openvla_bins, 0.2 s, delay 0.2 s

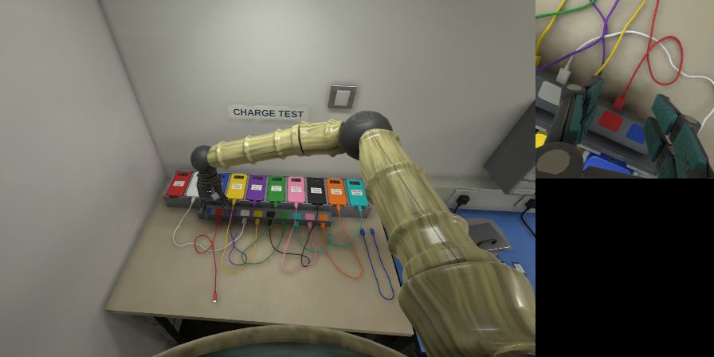R -196 119 966, 2 78 62, -99 9 -9, 60. Base. Camera 1675, 0 -71 -70

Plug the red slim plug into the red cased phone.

130 147 114 127 79 78 137 128 128 128
